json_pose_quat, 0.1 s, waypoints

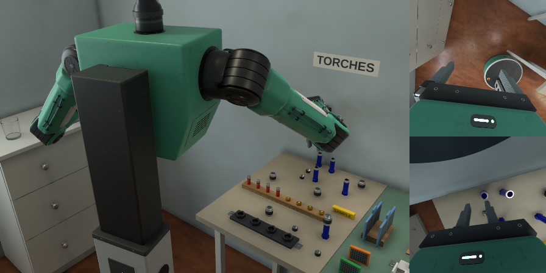R 742 -309 880, 22 -7 -97, -33 -94 -1, 34. L 453 479 993, 0 0 -100, 0 -100 0, 110. Base. Camera -763 -580 1661, 79 42 -44, 45 -89 -4
{"right": {"position": [0.742, -0.309, 0.880], "rotation": [0.017, 0.979, -0.166, 0.117], "gripper": 0.034}, "left": {"position": [0.453, 0.479, 0.993], "rotation": [0.001, 1.000, 0.000, -0.001], "gripper": 0.110}, "base": [0.000, 0.000, 0.000]}

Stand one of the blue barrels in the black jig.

{"right": {"position": [0.752, -0.334, 0.874], "rotation": [0.018, 0.979, -0.124, 0.163]}, "left": {"position": [0.453, 0.480, 0.994], "rotation": [0.000, 1.000, 0.000, -0.001]}}
